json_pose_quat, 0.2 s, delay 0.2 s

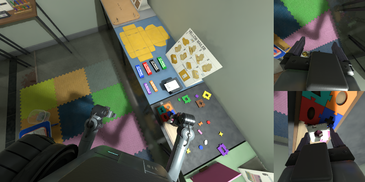R 308 -274 47, 0 0 -100, 95 -31 1, 69. L 200 250 59, 0 0 -100, 0 -100 0, 94. Base. Camera 210 15 834, 30 9 -95, 29 -96 0
{"right": {"position": [0.308, -0.274, 0.047], "rotation": [0.003, 0.809, 0.588, 0.000], "gripper": 0.069}, "left": {"position": [0.200, 0.250, 0.059], "rotation": [0.000, 1.000, 0.000, 0.000], "gripper": 0.094}, "base": [0.000, 0.000, 0.000]}

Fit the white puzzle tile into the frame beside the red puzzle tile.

{"right": {"position": [0.270, -0.255, 0.041], "rotation": [0.000, 0.925, 0.380, 0.002], "gripper": 0.059}}
